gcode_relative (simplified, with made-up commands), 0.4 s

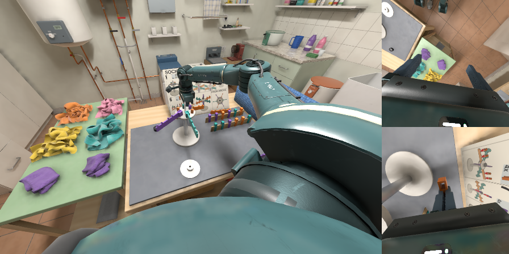R 547 -429 108, 1 0 -100, 91 -41 1, 4. L 387 228 506, 0 0 -100, 0 100 0, 110. Base. Head -42 44. Camera 91 -55 543, 54 -48 -69, -67 -74 0

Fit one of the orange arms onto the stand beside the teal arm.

T1 G91 G1 X-41.8 Y14.2 Z98.3 A0.0 B0.3 C-19.6 S0.0
